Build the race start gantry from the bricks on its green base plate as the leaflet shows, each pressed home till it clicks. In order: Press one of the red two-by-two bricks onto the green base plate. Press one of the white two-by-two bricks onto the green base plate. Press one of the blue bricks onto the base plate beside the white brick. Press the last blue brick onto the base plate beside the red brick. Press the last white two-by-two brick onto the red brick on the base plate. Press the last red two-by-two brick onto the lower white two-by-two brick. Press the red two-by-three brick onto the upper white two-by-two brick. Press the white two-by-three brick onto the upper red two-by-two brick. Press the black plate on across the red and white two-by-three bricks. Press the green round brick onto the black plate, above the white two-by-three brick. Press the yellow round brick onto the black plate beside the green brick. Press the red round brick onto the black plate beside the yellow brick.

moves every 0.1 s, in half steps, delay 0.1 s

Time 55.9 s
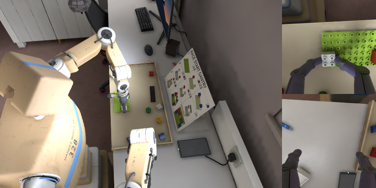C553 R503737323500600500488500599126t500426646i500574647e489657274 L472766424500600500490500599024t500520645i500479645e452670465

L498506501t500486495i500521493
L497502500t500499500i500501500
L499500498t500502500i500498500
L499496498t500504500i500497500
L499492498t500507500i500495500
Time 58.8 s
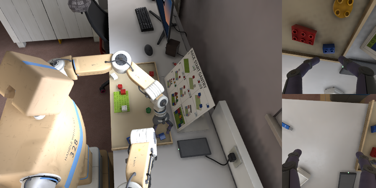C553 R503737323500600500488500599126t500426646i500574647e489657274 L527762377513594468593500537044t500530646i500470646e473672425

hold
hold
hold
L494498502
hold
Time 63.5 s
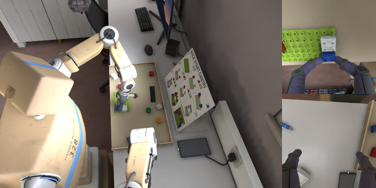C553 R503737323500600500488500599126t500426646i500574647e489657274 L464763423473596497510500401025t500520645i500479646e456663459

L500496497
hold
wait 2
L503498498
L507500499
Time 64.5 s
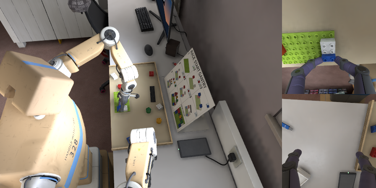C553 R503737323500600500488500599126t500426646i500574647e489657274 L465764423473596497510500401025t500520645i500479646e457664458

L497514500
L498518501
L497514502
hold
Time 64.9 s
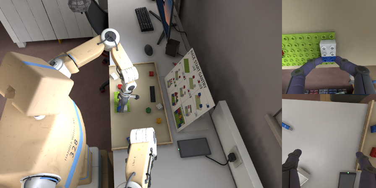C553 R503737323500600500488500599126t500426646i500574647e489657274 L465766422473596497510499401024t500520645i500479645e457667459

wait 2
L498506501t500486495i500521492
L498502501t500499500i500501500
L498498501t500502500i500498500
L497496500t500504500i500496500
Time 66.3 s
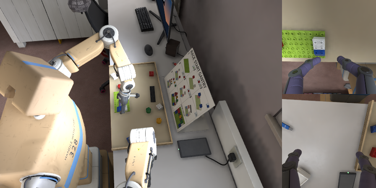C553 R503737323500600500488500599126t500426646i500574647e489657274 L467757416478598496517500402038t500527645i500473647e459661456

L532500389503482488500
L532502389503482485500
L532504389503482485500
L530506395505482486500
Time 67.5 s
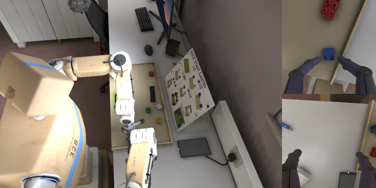C553 R503737323500600500488500599126t500426646i500574647e489657274 L482762372500600500544500410039t500528646i500473647e474667418

L498498501
L498498504
hold
L498498501
hold
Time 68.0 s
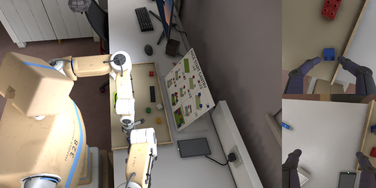C553 R503737323500600500488500599126t500426646i500574647e489657274 L482762372500600500544500410039t500528646i500473647e474667418

hold
L490488510508500504500t500502500i500497500
L482480519516500508500e498472471
L478486524520500510500e497466464
L478496524517500509500e498480471
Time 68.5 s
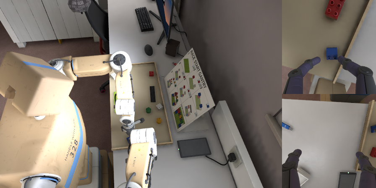C553 R503737323500600500488500599126t500426646i500574647e489657274 L481761373498600504544504410040t500529646i500472647e474665416

L485506517512500506500
L493508508
L497512502
L498508501
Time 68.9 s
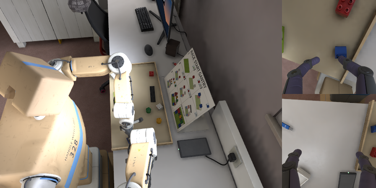C553 R503737323500600500488500599126t500426646i500574647e489657274 L477761378493599514544516411043t500530646i500470647e474663411

L498504504
L496500508
L497498512
L498498514
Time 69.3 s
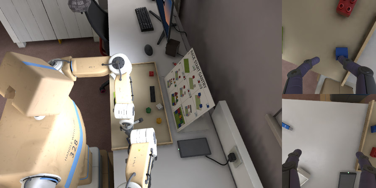C553 R503737323500600500488500599126t500426646i500574647e489657274 L477763378493599514543516411043t500530646i500470647e474664412

L497498512
L497496512
hold
L498492504
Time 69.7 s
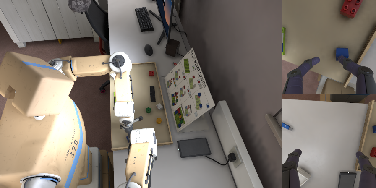C553 R503737323500600500488500599126t500426646i500574647e489657274 L477763381493599514543516411043t500530646i500470647e474663414

L497484500
L499480498
L507486487492500496500
L517498476484498492500
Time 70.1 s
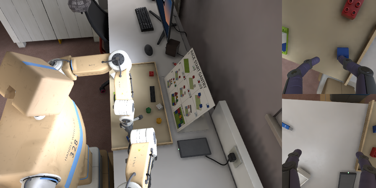C553 R503737323500600500488500599126t500426646i500574647e489657274 L477760381493599514543516411043t500530646i500470647e473662415

L519508472480498490500
L516510478481498492500
L507506487488500494500
hold
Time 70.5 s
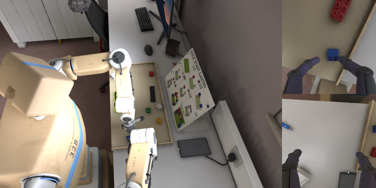C553 R503737323500600500488500599126t500426646i500574647e489657274 L481761376499600502545502411043t500530646i500470647e473663419

L499498498499500498500
hold
Lt500499500i500502500
L495504496500502500500t500495499i500507499
L492510493500506500500t500499500i500501500
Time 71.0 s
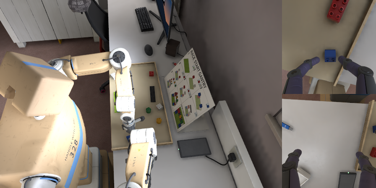C553 R503737323500600500488500599126t500426646i500574647e489657274 L482762375500600500545500411043t500530646i500470647e473664420

L492514493t500499500i500501500
L496518498t500495500i500505500
L498520501t500495500i500505500
L498516501t500495500i500505500
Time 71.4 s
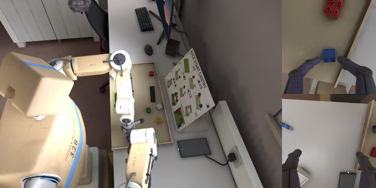C553 R503737323500600500488500599126t500426646i500574647e489657274 L481764374500600500543500410038t500528646i500473647e474666419

L497508500t500495500i500505500
Lt500495499i500507498
Lt500485494i500523491
Lt500475488i500536481
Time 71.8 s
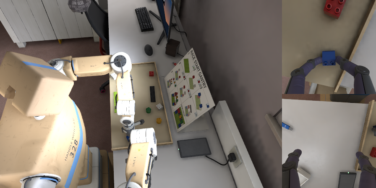C553 R503737323500600500488500599126t500426646i500574647e489657274 L481768374500600500543500410028t500522646i500477647e474668418

L498492501t500473487i500538479
L498482501t500473487i500540478
L497468500500492500500
L496460505500480500500
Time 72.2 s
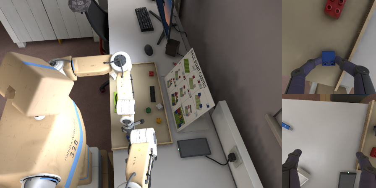C553 R503737323500600500488500599126t500426646i500574647e489657274 L481766374500600500543500410025t500520645i500479646e474667419

L491460527500460500500
L484466551500442500500
L480478566500434500500
L480488569500432500500e482494565
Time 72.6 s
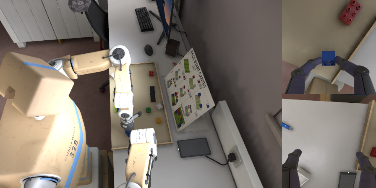C553 R503737323500600500488500599126t500426646i500574647e489657274 L480759380500600500565500424025t500520645i500479646e472663426

L480494569501432502500
L480494569501432502500
L478496570501432502500
L478494570501432502500
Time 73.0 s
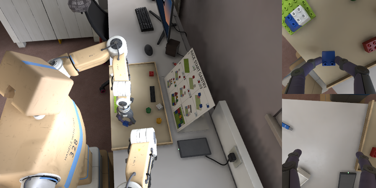C553 R503737323500600500488500599126t500426646i500574647e489657274 L476757394500600499593500464025t500520645i500479646e468662441

L478494570503432500500
L478494570502432499500
L478494570500430500500
L481494570501430502500
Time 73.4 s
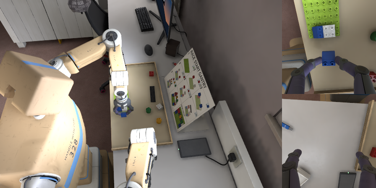C553 R503737323500600500488500599126t500426646i500574647e489657274 L472757409500600500599500512025t500520645i500479646e460663455

L482494568501434502500e451498551
L482494568500434500500e446498547
L480494566500434500500
L480494569503432500500
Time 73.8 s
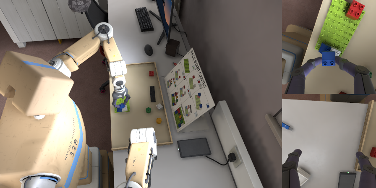C553 R503737323500600500488500599126t500426646i500574647e489657274 L469756422500600500585500552025t500520645i500479646e449663467

L479494567503432500500
L480494569501430502500
L480494569500432500500
L482496568502434499500
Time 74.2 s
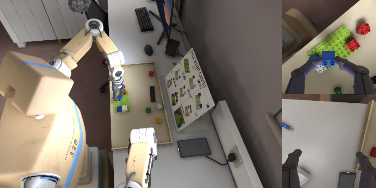C553 R503737323500600500488500599126t500426646i500574647e489657274 L465756437500600500549500587025t500520645i500479646e435665477

L481506563502434499500
L481518558501436502500
L490528536501458502500
L497532512503482500500
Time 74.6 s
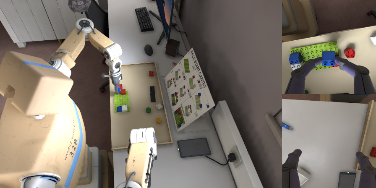C553 R503737323500600500488500599126t500426646i500574647e489657274 L461757452500600499497501600025t500520645i500479646e422669483

L497526500
L498514497
hold
L499498498499500498500
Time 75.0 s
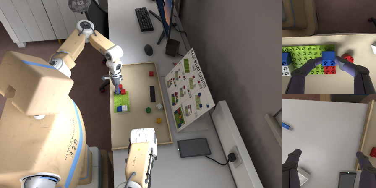C553 R503737323500600500488500599126t500426646i500574647e489657274 L460763454499600500489500599025t500520645i500479646e422671483

hold
hold
hold
hold
L499496496
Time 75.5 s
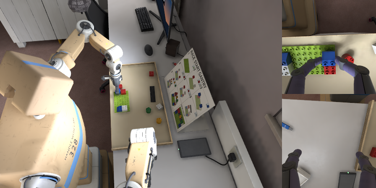C553 R503737323500600500488500599126t500426646i500574647e489657274 L460763454500600500489500599025t500520645i500479646e422671483

Le512492496
L499496496
hold
hold
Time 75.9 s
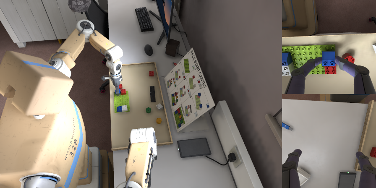C553 R503737323500600500488500599126t500426646i500574647e489657274 L461763454500600500489500599025t500520645i500479646e422671483

hold
L501498502
L504500505
L502504503
L500506500
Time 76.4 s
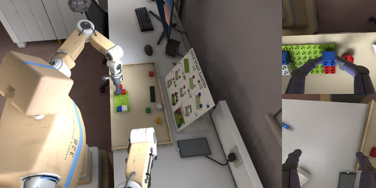C553 R503737323500600500488500599126t500426646i500574647e489657274 L461764455500600500489500599025t500520645i500479646e422671483

L499508498
L497510500
L496514498
L494518499
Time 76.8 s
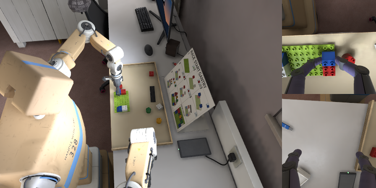C553 R503737323500600500488500599126t500426646i500574647e489657274 L461766455500600500489500599025t500520645i500479646e423672482

hold
L494512499
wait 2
L496506498t500486495i500522492
L496502498t500499500i500501500
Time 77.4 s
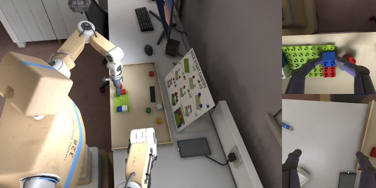C553 R503737323500600500488500599126t500426646i500574647e489657274 L461767455501600500489500599024t500520645i500479645e423672482

L498500497t500502500i500498500
L498496494t500504500i500497500
L497492492t500507500i500494500
L498484491t500504500i500497500
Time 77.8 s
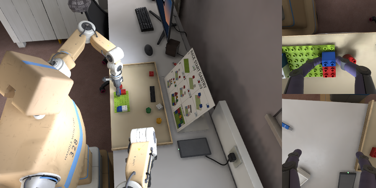C553 R503737324500600500488500599126t500426646i500574647e489657274 L461767455500600500489500599031t500524645i500476646e423672482

L501464494502496499500i500498501
L506446495502492499500t500500501
L536448482500486497500t500501501e530470489
L570464466500482497500
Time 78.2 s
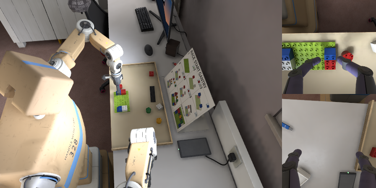C553 R503737323500600500488500599126t500426646i500574647e489657274 L462761454501600500487500599038t500527645i500473646e422670483

L592482459502482496500
L595494456502482493500
L595500456502482493500
L595500456502482493500
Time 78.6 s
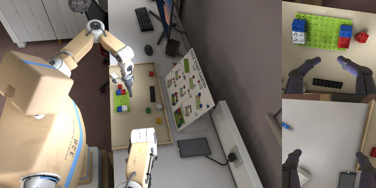C553 R503737323500600500488500599126t500426646i500574647e489657274 L482756445504600501472500596038t500528646i500473647e438666475

L595498456502482493500e578498434
L595498456502482493500e573496431
L596498458502482493500
L596498458502482493500
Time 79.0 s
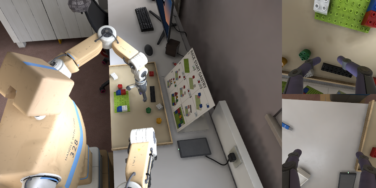C553 R503737323500600500488500599126t500426646i500574647e489657274 L502757437507600503460500592038t500528646i500473647e454665463

L597502455502480493500
L592506456502480493500
L570516466504482495500
L544522478505486494500
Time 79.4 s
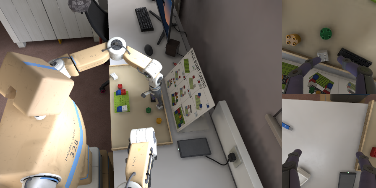C553 R503737323500600500488500599126t500426646i500574647e489657274 L520758429509599505449500586038t500528646i500473647e467668444

L521518491504490495500
hold
hold
hold
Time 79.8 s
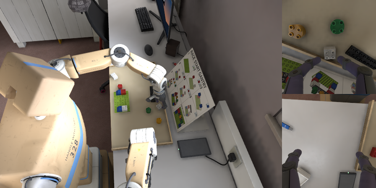C553 R503737323500600500488500599126t500426646i500574647e489657274 L526762426511599508443500582038t500528646i500473647e471672436

hold
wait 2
L496498501
hold
L494498499
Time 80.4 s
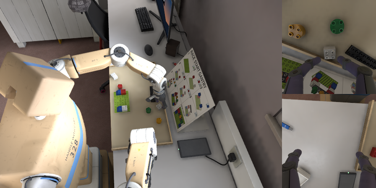C553 R503737323500600500488500599126t500426646i500574647e489657274 L526762427511599508443500582038t500528646i500473647e470672436

hold
hold
L496512501495500506500
L493524501491500512500t500495500i500505500
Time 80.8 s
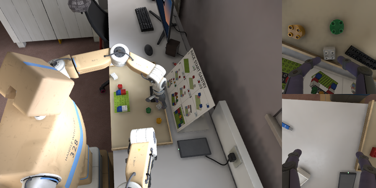C553 R503737323500600500488500599126t500426646i500574647e489657274 L526762427511599508443500582038t500528646i500473647e470672437

L494526499
L494518499t500495500i500505500
L494508499t500495500i500505500
L494500499500500500500t500495499i500507498
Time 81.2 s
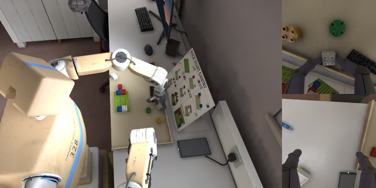C553 R503737323500600500488500599126t500426646i500574647e489657274 L526767427506600504443500582030t500523646i500477647e471676433

Lt500485494i500523491
Lt500475488i500536481
L496490498t500474487i500539479
L494480499500502500500t500473487i500540478
L490462503500506500500
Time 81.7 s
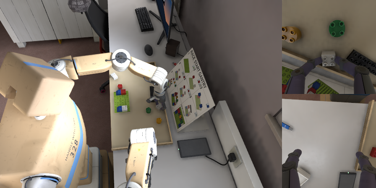C553 R503737323500600500488500599126t500426646i500574647e489657274 L525767427506600504443500582025t500520645i500479646e472676433

L476450508500510500500
L447456523500516500500
L417468540500520500500e453464595
L401480549498522501500
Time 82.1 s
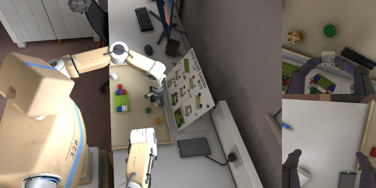C553 R503737323500600500488500599126t500426646i500574647e489657274 L521759429506600504449500586025t500520645i500479646e468670442

L401486549498520501500
L399492546500520503500
L402488546500520503500
L400488547500522503500
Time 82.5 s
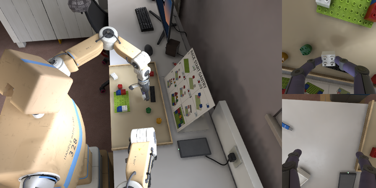C553 R503737323500600500488500599126t500426646i500574647e489656274 L501756439507600503462500593025t500520645i500479646e454666463

L398490549500522503500
L400490547501520502500
L405494544501520502500
L423506535500522500500
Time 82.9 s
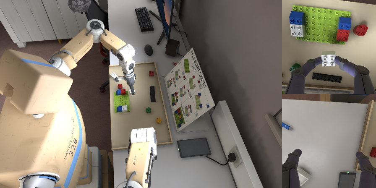C553 R503737323500600500488500599126t500426646i500574647e489656274 L481755450507600502477500597025t500520645i500479646e435666477

L447518523498520501500
L471518512500512503500
L490510503
L499504498
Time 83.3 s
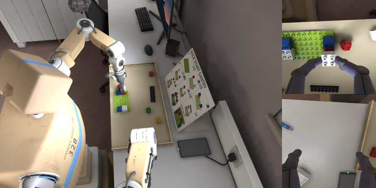C553 R503737323500600500488500599126t500426646i500574647e489656274 L469758456507600500490500599025t500520645i500479646e423669482

hold
hold
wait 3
L500496497
hold
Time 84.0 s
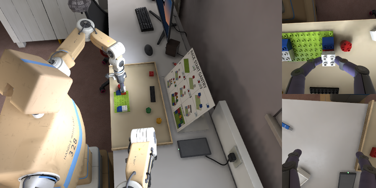C553 R503737323500600500488500599126t500426646i500574647e489656274 L469759456507600501490500599025t500520645i500479646e423669482

L500496497
hold
hold
L496502498
L496506498
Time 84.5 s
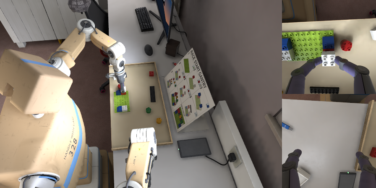C553 R503737323500600500488500599126t500426646i500574647e489656274 L469758455507600501490500599025t500520645i500479646e424669482

L496508498
L498510497
L496514498
L494518499
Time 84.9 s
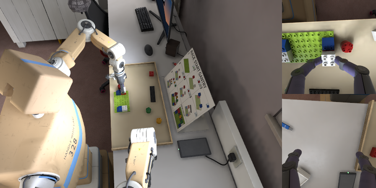C553 R503737323500600500488500599126t500426646i500574647e489656274 L469761456507600501490500599025t500520645i500479646e424670482

hold
hold
hold
L497508500t500486495i500522492
L497504500t500501500i500501500
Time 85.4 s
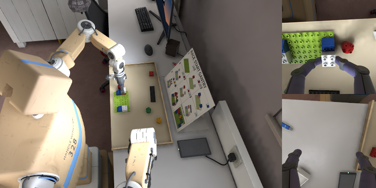C553 R503737323500600500488500599126t500426646i500574647e489656274 L469762456507600501490500599024t500520645i500479645e424670482

L499500498t500502500i500498500
L499498498t500504500i500497500
L498492497t500507500i500494500
L498482497t500508501i500493501
